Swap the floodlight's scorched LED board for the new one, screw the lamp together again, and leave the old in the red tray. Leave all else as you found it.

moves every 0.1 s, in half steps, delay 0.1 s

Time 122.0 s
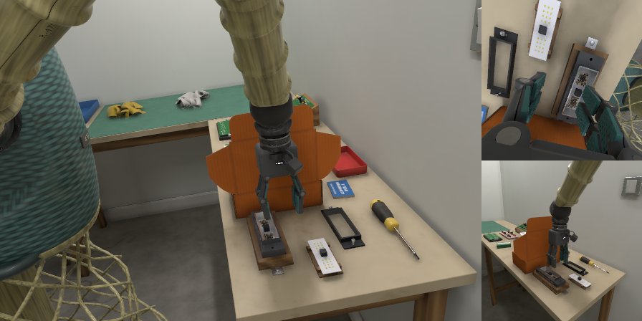C525 R508616427501600500401501487060e489474343

R464502493e493492498
R483500498e499498498
hold
R500500500
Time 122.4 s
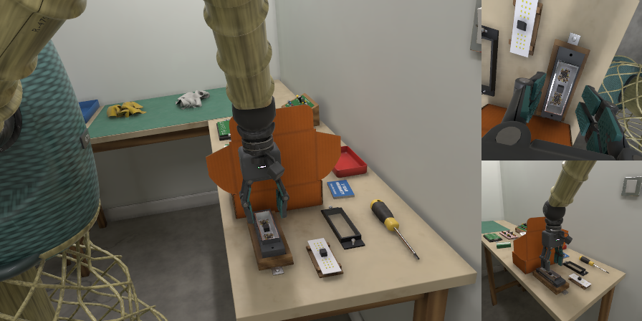C525 R501616425500600500401500487060e487471343

hold
R501502502500500500492
R499512506
R497524512
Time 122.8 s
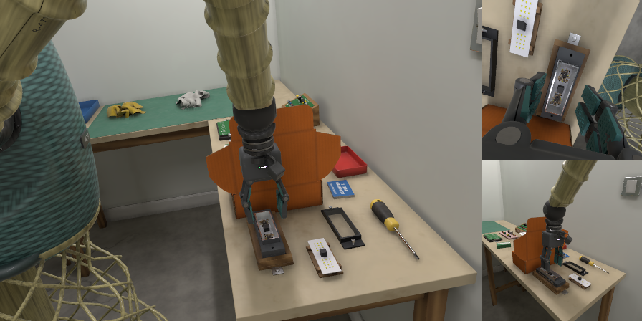C525 R501616425500600500401500487054e488471343

R497536515
R498542514
R499534508e519522521
R498522504e512516508
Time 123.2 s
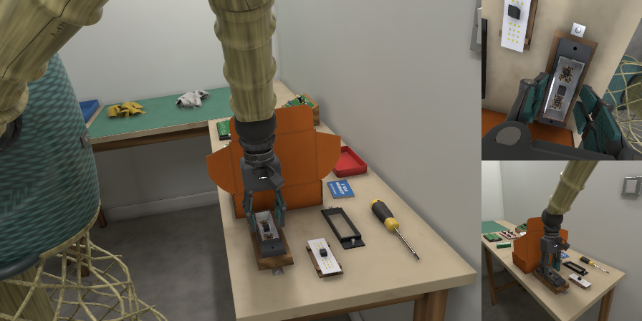C525 R500624428500600500401500487052e492474349

R498510501
hold
hold
R500500500500500500483
